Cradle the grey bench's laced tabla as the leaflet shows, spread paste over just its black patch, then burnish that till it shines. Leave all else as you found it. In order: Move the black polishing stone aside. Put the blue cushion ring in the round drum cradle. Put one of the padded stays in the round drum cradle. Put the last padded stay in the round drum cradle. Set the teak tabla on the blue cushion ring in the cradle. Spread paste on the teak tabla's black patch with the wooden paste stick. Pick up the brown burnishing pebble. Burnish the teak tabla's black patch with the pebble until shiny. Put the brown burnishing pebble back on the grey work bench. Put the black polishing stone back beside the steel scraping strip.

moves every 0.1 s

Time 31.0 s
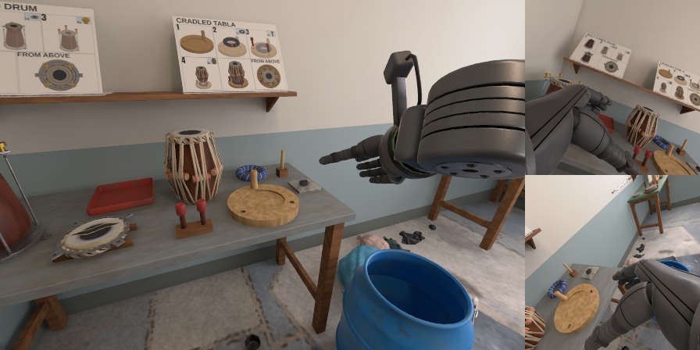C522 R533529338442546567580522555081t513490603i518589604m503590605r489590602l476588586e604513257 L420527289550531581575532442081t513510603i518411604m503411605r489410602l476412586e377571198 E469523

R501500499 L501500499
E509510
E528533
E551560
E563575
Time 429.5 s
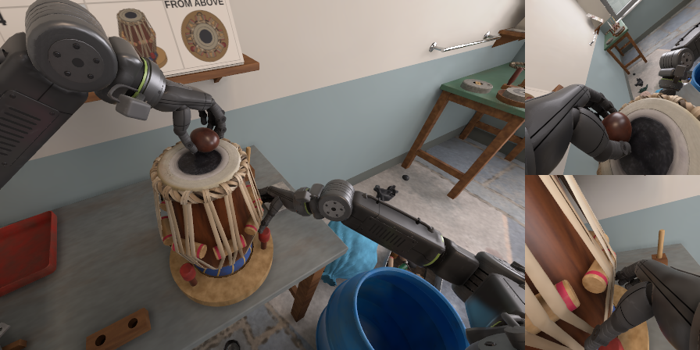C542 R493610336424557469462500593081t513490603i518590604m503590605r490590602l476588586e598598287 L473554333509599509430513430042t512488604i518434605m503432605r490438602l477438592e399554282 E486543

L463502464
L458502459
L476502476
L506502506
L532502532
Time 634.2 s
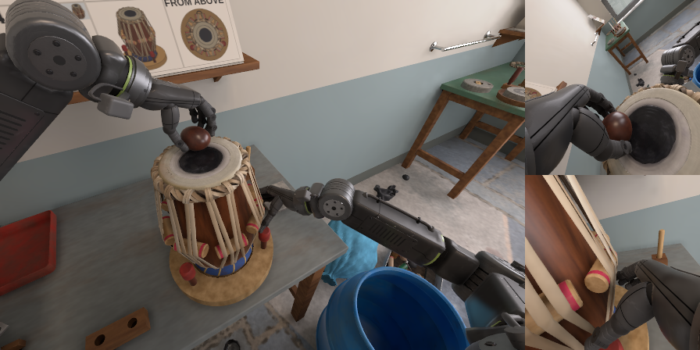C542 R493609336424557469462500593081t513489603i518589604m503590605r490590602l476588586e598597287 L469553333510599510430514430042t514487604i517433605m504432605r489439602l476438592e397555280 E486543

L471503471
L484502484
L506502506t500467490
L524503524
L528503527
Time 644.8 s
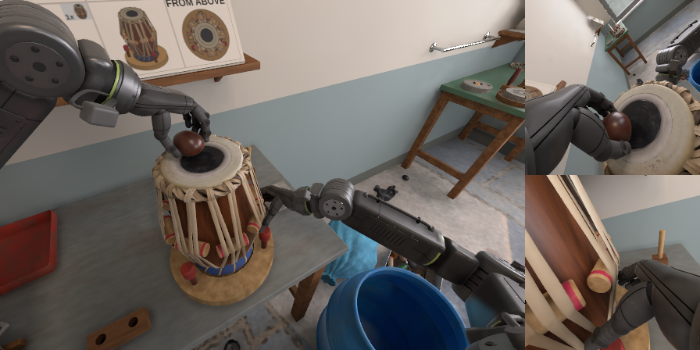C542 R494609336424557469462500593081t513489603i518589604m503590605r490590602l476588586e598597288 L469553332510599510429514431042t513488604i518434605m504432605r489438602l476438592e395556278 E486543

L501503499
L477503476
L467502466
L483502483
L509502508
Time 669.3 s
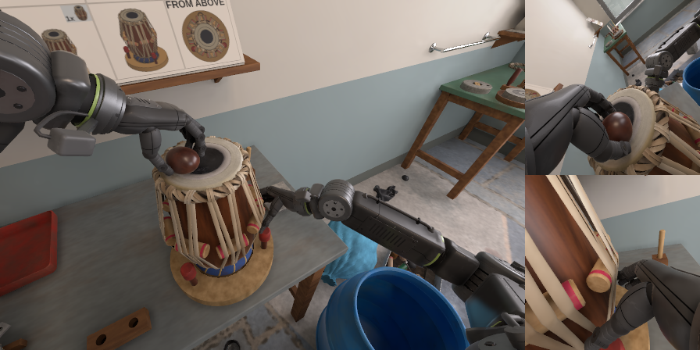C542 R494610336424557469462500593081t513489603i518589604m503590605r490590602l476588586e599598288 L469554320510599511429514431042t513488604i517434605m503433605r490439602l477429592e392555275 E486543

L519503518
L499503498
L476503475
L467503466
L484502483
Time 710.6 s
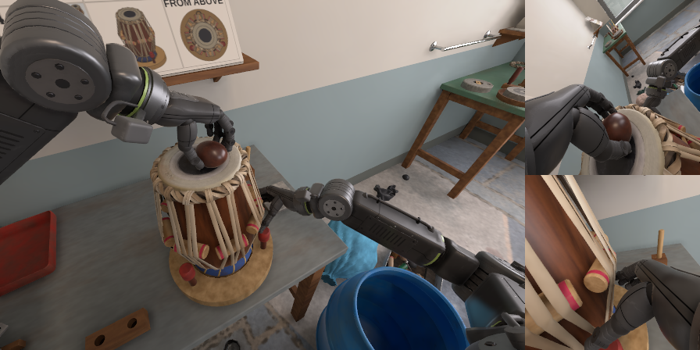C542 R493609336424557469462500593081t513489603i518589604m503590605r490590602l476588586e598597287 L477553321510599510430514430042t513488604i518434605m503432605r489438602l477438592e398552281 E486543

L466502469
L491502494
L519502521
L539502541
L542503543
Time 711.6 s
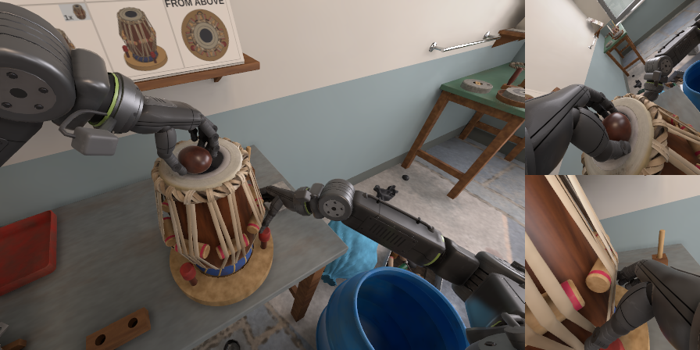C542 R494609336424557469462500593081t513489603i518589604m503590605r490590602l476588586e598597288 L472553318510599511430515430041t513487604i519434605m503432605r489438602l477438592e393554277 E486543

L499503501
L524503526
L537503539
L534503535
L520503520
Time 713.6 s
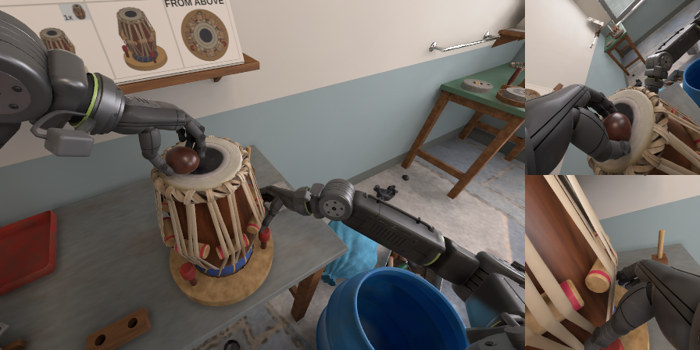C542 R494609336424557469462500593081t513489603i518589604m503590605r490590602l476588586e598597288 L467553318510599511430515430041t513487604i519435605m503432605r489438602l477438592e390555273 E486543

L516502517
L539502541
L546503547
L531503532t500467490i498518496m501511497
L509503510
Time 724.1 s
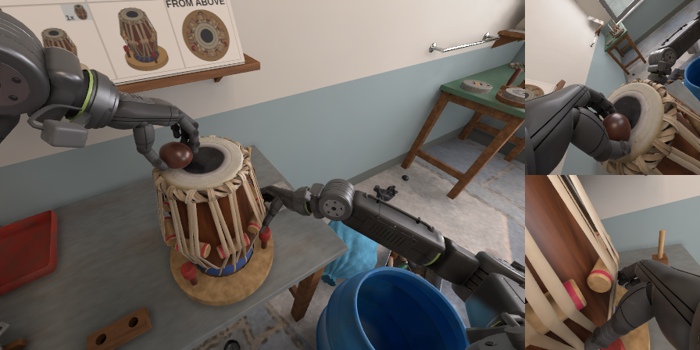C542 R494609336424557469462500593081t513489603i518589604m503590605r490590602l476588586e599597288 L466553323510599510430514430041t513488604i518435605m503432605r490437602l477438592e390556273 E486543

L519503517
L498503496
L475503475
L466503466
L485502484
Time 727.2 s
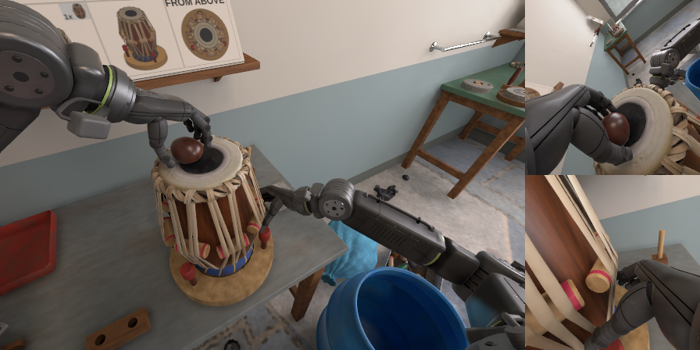C542 R494609336424557469462500593081t513489603i518589604m503590605r490590602l476588586e598597287 L469553324510599509430514430057t512495604i518426605m503424605r489428602l477428592e392553275 E486543

Lt501501500i500499500m500499500
Lm501502500l501499500
Lm501503500l500498500
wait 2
L499499501
L499498503e498495498
L499498503
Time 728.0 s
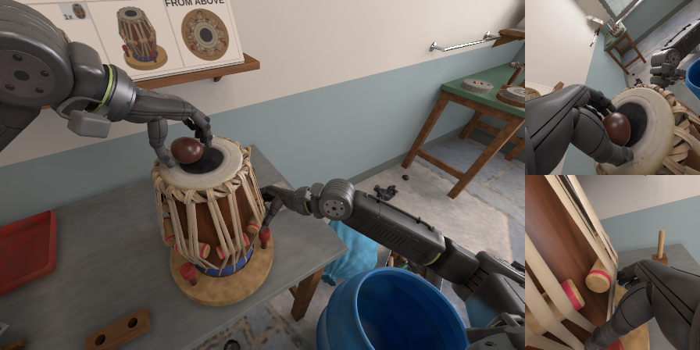C542 R494609336424557469462500593081t513489603i518589604m503590605r490590602l476588586e598597287 L469553325510599509430514430056t512495604i518427605m504427605r489427602l477425592e392552275 E486543

L499498501
hold
hold
Lt500497500i500503500m500503500r500503500l500502500
Lt500494500i500505500m500505500r500505500l500504500
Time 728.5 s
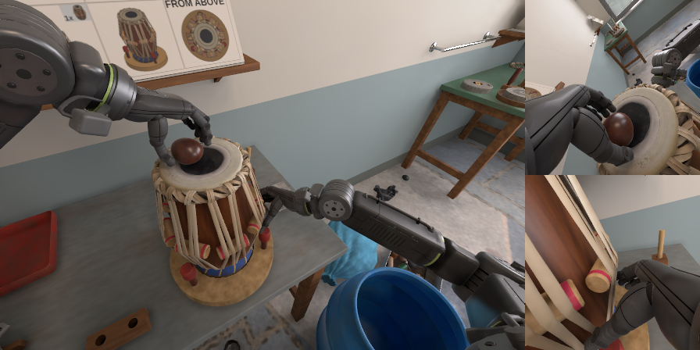C542 R494610336424557469462500593081t513489603i518589604m503590605r490590602l476588586e598597287 L468553326510599509430514430053t512494604i518428605m504428605r489428602l477427592e391551274 E486543

Li500505500r500505500l500503500
Lt500495500i500505500m500505500r500505500l500500499
Lt500501500i500505500m500505500r500505500l499498498
Lt500501500i500505500m499500500r500505500
Lt500494500i500503500m500501500r500504500l499502498
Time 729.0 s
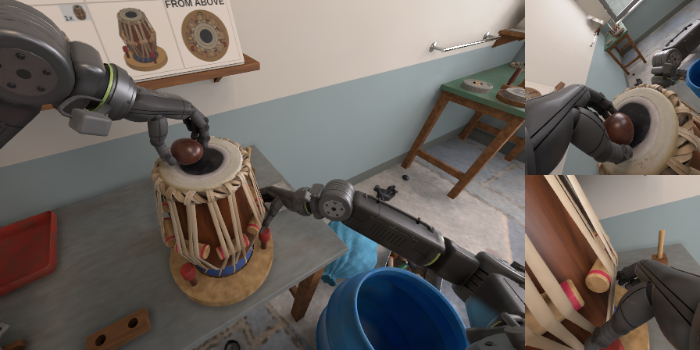C542 R494610336424557469462500593081t513489603i518589604m503590605r490590602l476588586e598597287 L468553326510599510430514430046t512492604i518434605m503432605r489436602l477430592e391551274 E486543

Lt501479497i499507499m500503499l500505499
Lt503467492i499513497m500508498
Lt503466491i499516497m500509498
Lt503467490i499520496m500512497r500502500l500502500
Lm501513497r501504499l500503500
hold
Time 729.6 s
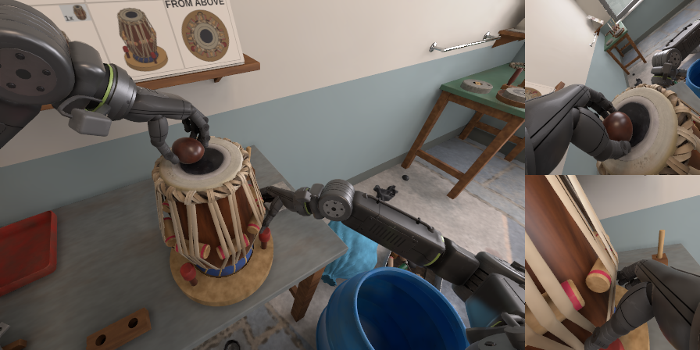C542 R494610336424557469462500593081t513489603i518589604m503590605r490590602l476588586e598597287 L468553326510599510430514430042t513487604i517433605m503432605r489438602l477437591e391551275 E486543

Lr501504499
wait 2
L500501499
L500502499
hold
L500503499
L492503490
L478503475t501468490i500520496r500503500
L478503474
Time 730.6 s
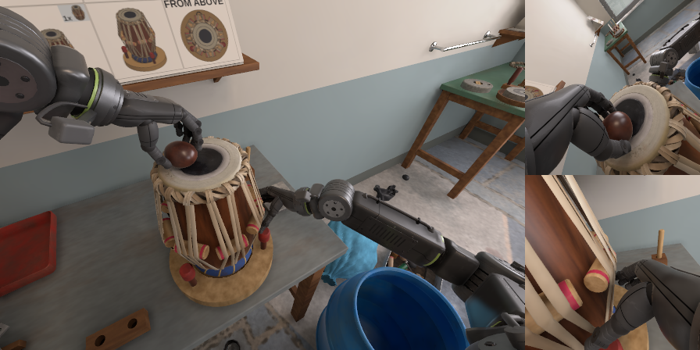C542 R493610336424557469462500593081t513489603i518589604m503590605r490590602l476588586e598598287 L466553323510599510430514430042t513486604i518433605m503432605r490438602l477438591e389552272 E486543

L493503489500500500500
L515502512
L533503531
L527503525
L502503499
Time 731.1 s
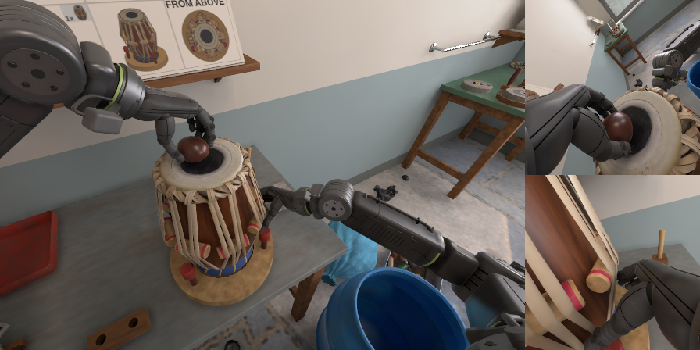C542 R493610336424557469462500593081t513489603i518589604m503590605r490590602l476588586e598598287 L471553327510599510430514430042t512488604i518434605m503433605r489439602l477438591e393552276 E486543

L478503476
L467503467
L480503480
L506502506
L524503522
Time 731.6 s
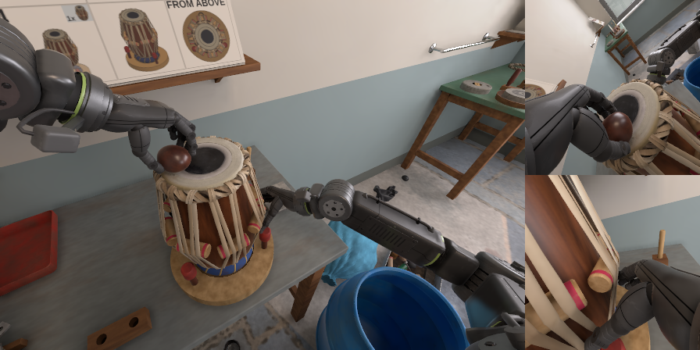C542 R494610336424557469462500593081t513489603i517590604m503590605r490590602l476588586e599598288 L464553320510599511430515430042t512488604i519434605m503432605r489438602l477438591e388553270 E486543

L526503523
L509503506
L484503483
L476503475
L483503482
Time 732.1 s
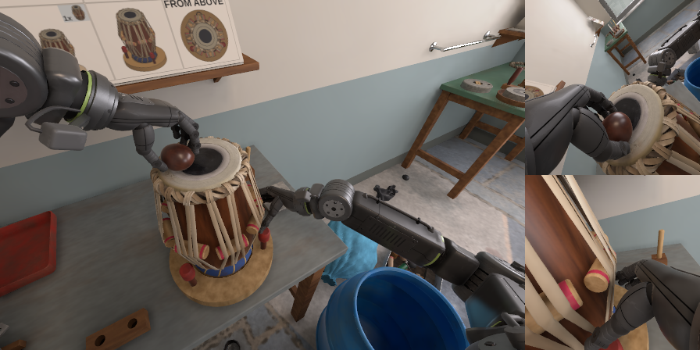C542 R493610336424557469462500593081t513489603i518589604m503590605r490590602l476588586e598598287 L464553320510599511430515430042t512487604i519434605m503432605r489438602l477438591e388553271 E486543

L503502502
L524502523
L526503524t504467491m500512498r500504499
L510503507
L486503484
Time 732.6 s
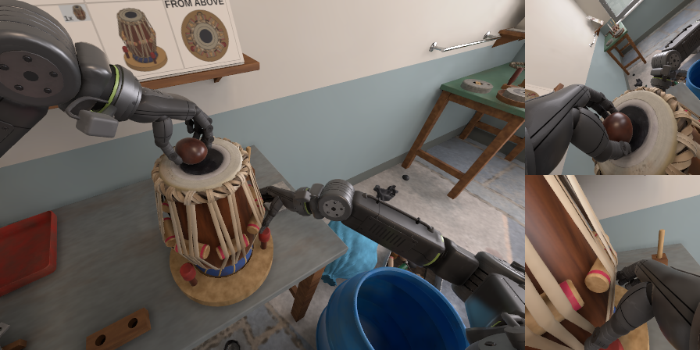C542 R493610336424557469462500593081t513489603i518589604m503590605r490590602l476588586e598598287 L469553325510599510430514430042t512487604i518434605m503432605r489439602l477438591e392552276 E486543

L467503466
L473503473
L498503498
L523502522
L534503531
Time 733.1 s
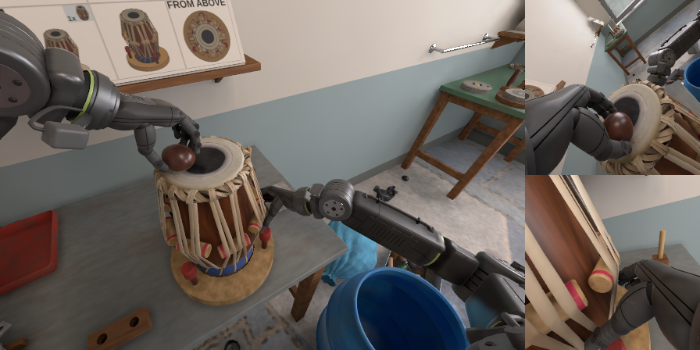C542 R494610336424557469462500593081t513489603i517590604m503590605r490590602l476588586e599598288 L467553323510599510430514430042t514488605i518434605m503433605r489439602l477438591e389554272 E486543

L521503518
L494503491
L477503475
L475503474
L492502491t501468490m501512497
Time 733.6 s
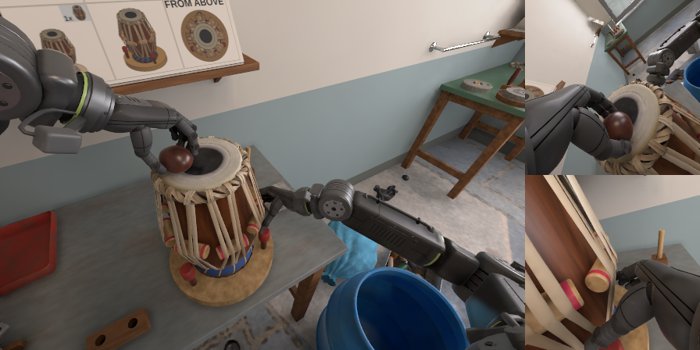C542 R494610336424557469462500593081t513489603i518589604m503590605r490590602l476588586e598598288 L464553319510599511430515430042t514487605i518433605m503432606r489439602l477438591e388554271 E486543

L515502515
L524503524
L517503515
L497503495
L476503474
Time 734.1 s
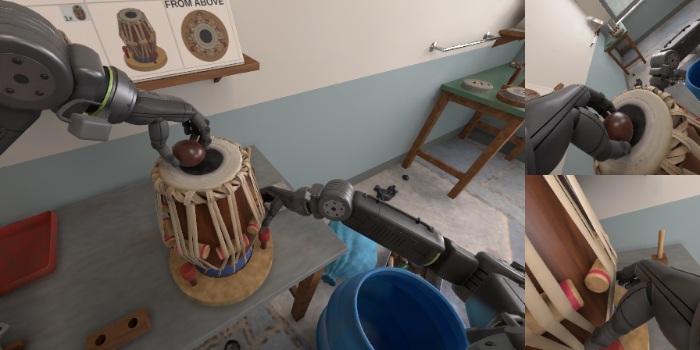C542 R493610336424557469462500593081t513489603i518589604m503590605r490590602l476588586e598598287 L468553323510599510430514430042t513487604i519434605m503432605r489439602l477438591e392553275 E486543

L475503474
L491503490
L515502513
L534502531
L527503525
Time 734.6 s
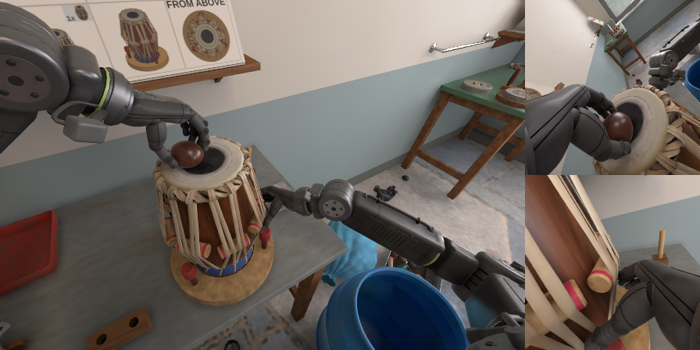C542 R494610336424557469462500593081t513489603i518590604m503590605r490590602l476588586e598598288 L470553325510599510430514430042t513488604i519434605m503433605r489439602l477438591e392554275 E486543

L501503499
L478503476
L468503466
L481503480
L506502505
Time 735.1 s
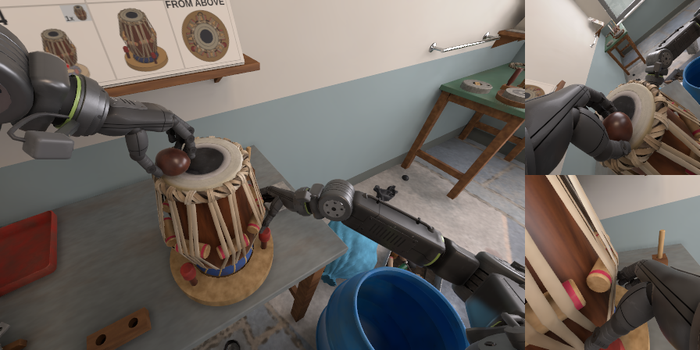C542 R494610336424557469462500593081t513489603i518589604m503590605r490590602l476588586e599598288 L464553319510599511430515430042t513487604i519434605m503432605r489439602l477438591e388555270 E486543

L524502522
L525503523
L509503506
L485503483
L476503475
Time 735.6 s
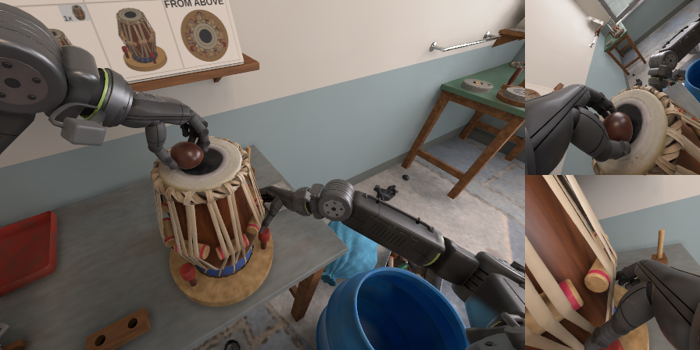C542 R493610336424557469462500593081t513489603i518589604m503590605r490590602l476588586e598598287 L467553321510599510430514430042t513487604i519434605m503432605r489439602l477438591e391554274 E486543

L484503482
L503503502
L525503523
L526503524
L510503507
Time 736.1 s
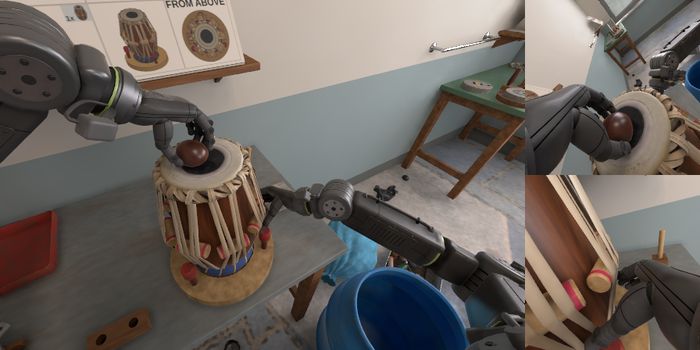C542 R493610336424557469462500593081t513489603i518589604m503590605r490590602l476588586e598598287 L471553325510599510430514430042t513488604i519434605m503433605r489439602l477438591e393554276 E486543

L486502483
L467503465
L474503472
L499503498
L518503517
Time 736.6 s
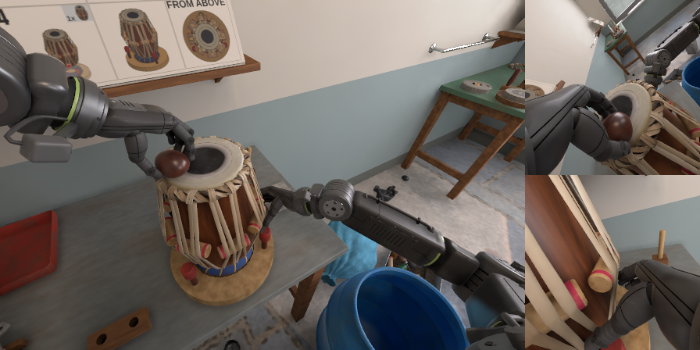C542 R494609336424557469462500593081t513489603i517590604m503590605r490590602l476588586e599598288 L466553319510599511430515430042t512488604i519434605m503433605r489439602l477438591e388555271 E486543

L520502518
hold
hold
hold
L501503500
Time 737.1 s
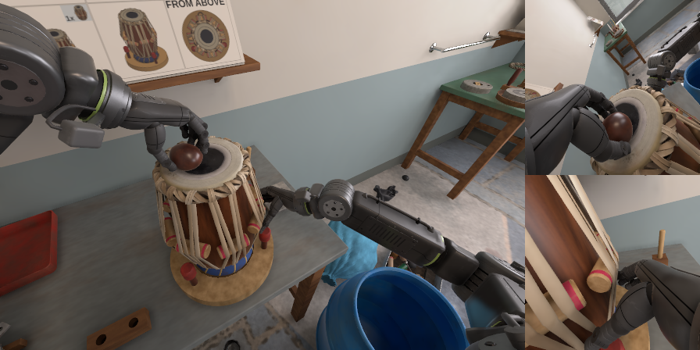C542 R494610336424557469462500593081t513489603i518589604m503590605r490590602l476588586e598598288 L469553322510599510430514430042t512488604i519434605m503433605r489439602l477438591e392554275 E486543

L494503493
L481503479
L484503482
L503503501
L523503521
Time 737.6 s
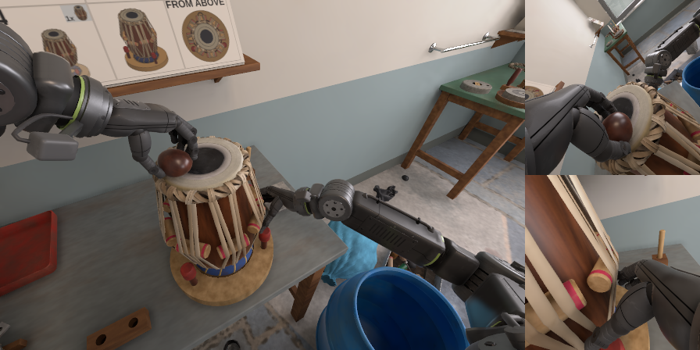C542 R494610336424557469462500593081t513489603i517590604m503590605r490590602l476588586e599598288 L467553319510599511430515430042t512488604i519434605m503433605r489439602l477438591e389555271 E486543

L531503529
L518503515
L492503489
L477503475
L478503476
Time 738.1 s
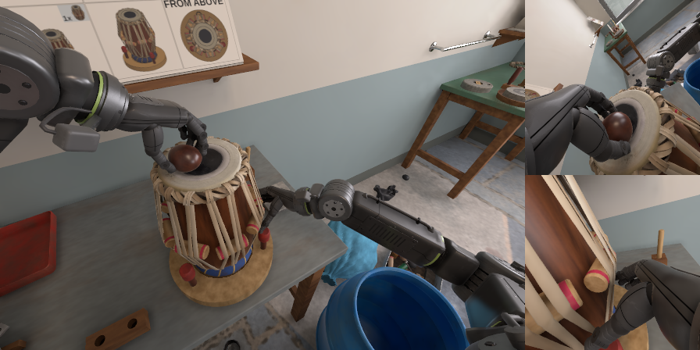C542 R493610336424557469462500593081t513489603i518589604m503590605r490590602l476588586e598597287 L468553320510599510430514430042t512487604i519434605m503432605r489439602l477438591e390555274 E486543

L495503493
L518503516
L525503523
L516503514
L495503493
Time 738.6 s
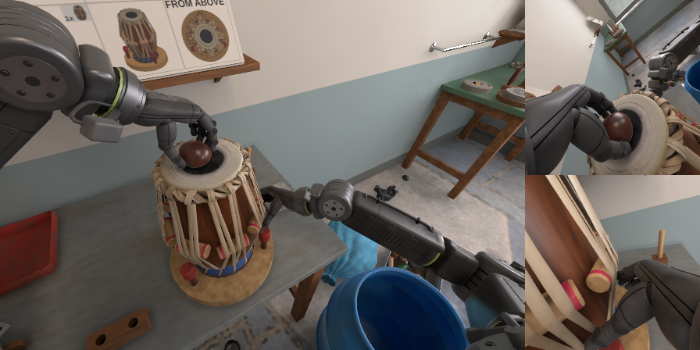C542 R493610336424557469462500593081t513489603i518589604m503590605r490590602l476588586e598598287 L472553323510599510430514430042t512488604i519434605m503433605r489439602l477438591e394554277 E486543

L474503473
L475503473
L493503491
L516503515
L533503532
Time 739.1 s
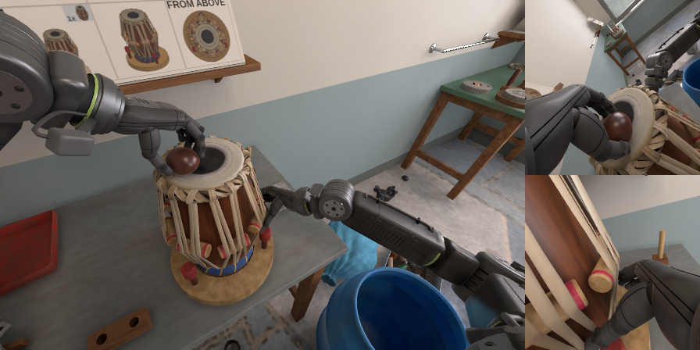C542 R494610336424557469462500593081t513489603i517590604m503590605r490590602l476588586e599598288 L469553321510599510430515430042t512488604i519434605m503433605r489439602l477438591e391555274 E486543

L526503524
L500503497
L478503476
L470503468i498520495r502503500
L483503482
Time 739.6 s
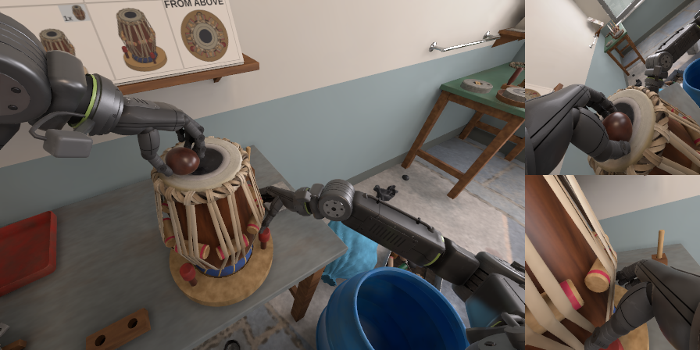C542 R494610336424557469462500593081t513489603i518589604m503590605r490590602l476588586e598598287 L467553318510599511430515430042t512487604i518434605m503432605r489439602l477438591e390555273 E486543

L508503508
L524503523
L524503522
L506504504
L483503481i498518496m501511498r501504499
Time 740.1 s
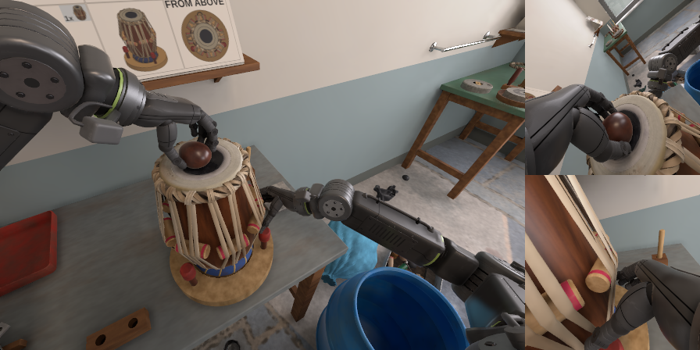C542 R493610336424557469462500593081t513489603i518589604m503590605r490590602l476588586e598598287 L472553322510599510430514430042t513488604i518434605m503433605r490438602l477438591e394555277 E486543

L476503475
L485503484
L505503504
L526503525
L526503524
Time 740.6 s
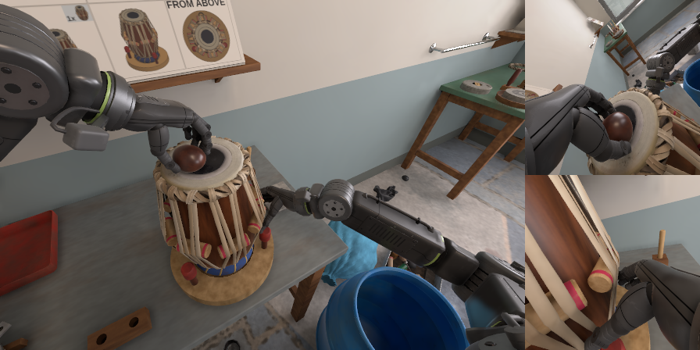C542 R494610336424557469462500593081t513489603i517590604m503590605r490590602l476588586e598598288 L472554322510599510430514430042t513488604i517434605m503433605r490439602l477438591e393555276 E486543

L508503506
L483502481
L466502465
L474503474
L501503501
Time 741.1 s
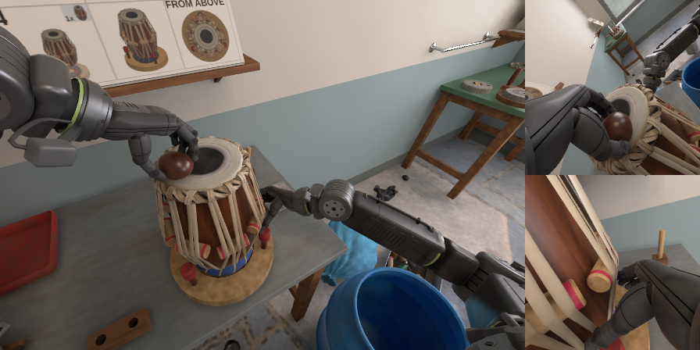C542 R494609336424557469462500593081t513489603i518590604m503590605r490590602l476588586e599598288 L466554316511599511430515430042t513487604i517434605m503432605r490439602l477438591e388556271 E486543

L524503523
L532504530
L517504515
L491503489
L477503475
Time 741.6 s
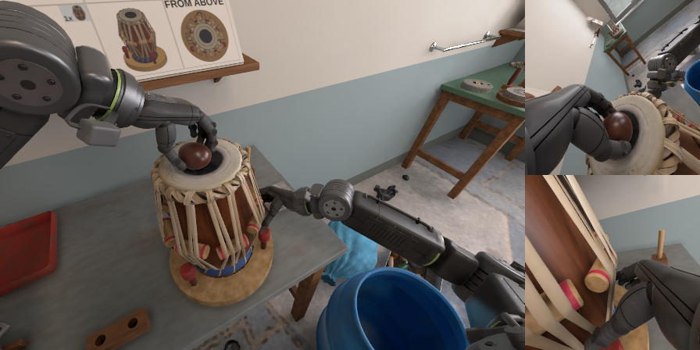C542 R493610336424557469462500593081t513489603i518589604m503590605r490590602l476588586e598598287 L471553321510599510430514430042t513487604i517433605m503432605r490438602l477438591e393555277 E486543

L478503476
L495503494
L517503516t500468490i500520496r500503500
L524503523
L515503514
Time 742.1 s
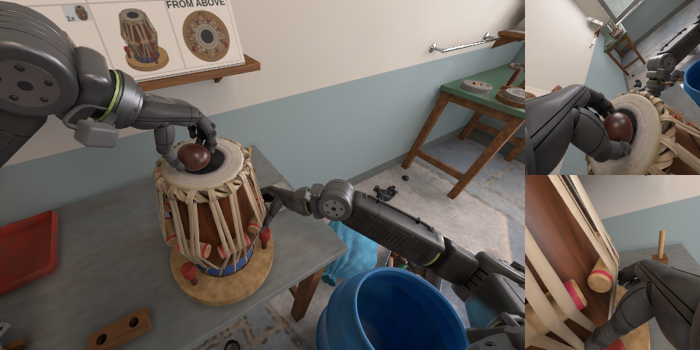C542 R494610336424557469462500593081t513489603i517590604m503590605r490590602l476588586e598598288 L472553322510599510430514430042t513488604i517434605m503433605r490439602l477438591e394555277 E486543

L494503493
L474503473
L475503474i499519496r500505499
L493503492
L516503515
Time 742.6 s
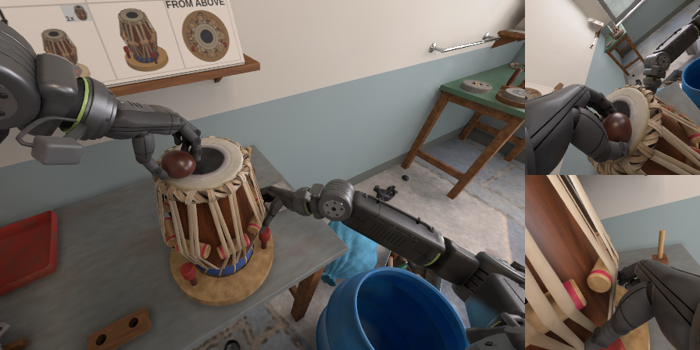C542 R494610336424557469462500593081t513489603i517590604m503590605r490590602l476588586e599598288 L468553317510599511430515430042t511488604i518434605m504433605r489438602l477438591e389556272 E486543

L533503532
L525503524t504467490i499518496
L499503497
L477503475
L470503468
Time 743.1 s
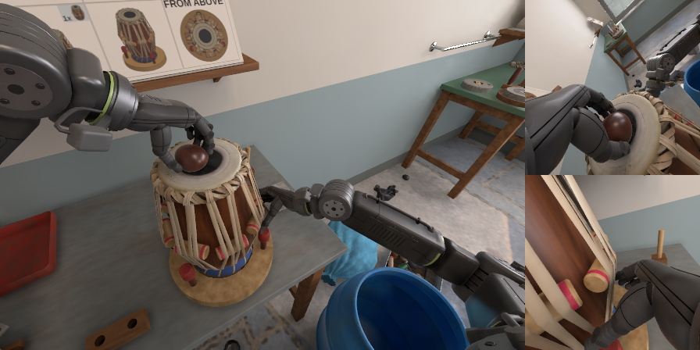C542 R493610336424557469462500593081t513489603i518589604m503590605r490590602l476588586e598597287 L471553321510599510430514430042t512487604i518434605m503432605r489438602l477438591e392555275 E486543

L484503483
L509503508
L523503523
L523503522
L506504504
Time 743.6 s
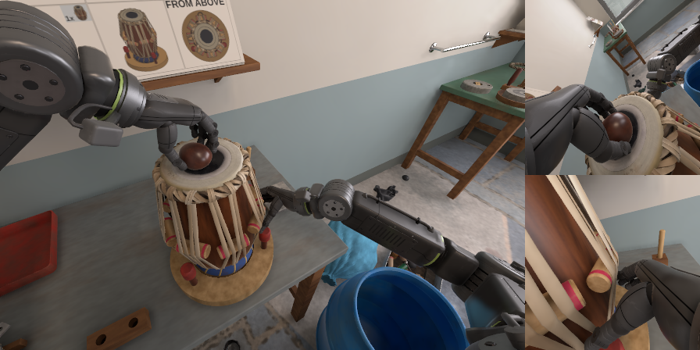C542 R493610336424557469462500593081t513489603i518589604m503590605r490590602l476588586e598598288 L473553323510599510430514430042t513488604i518434605m504433605r489439602l477438591e394555277 E486543

L483503481
L476503475
L485503484
L505503505
L526503525
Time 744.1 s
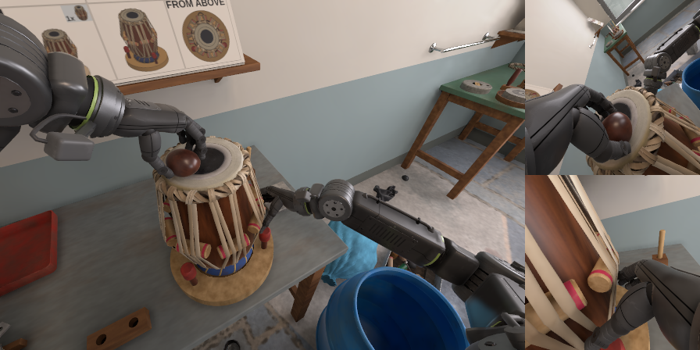C542 R494610336424557469462500593081t513489603i517590604m503590605r490590602l476588586e599598288 L470553319510599511430515430042t513488604i518434605m504433605r489439602l477438591e391555274 E486543

L526503524
L508503506
L484503482
L467503467
L475503474
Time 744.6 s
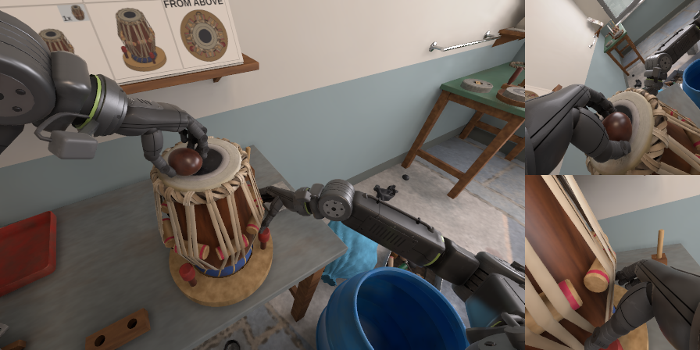C542 R493610336424557469462500593081t513489603i518589604m503590605r490590602l476588586e598597287 L468553317510599511430515430042t513487604i518434605m504432605r489439602l477438591e390555274 E486543

L500503500
L519503518
L520503519
hold
hold
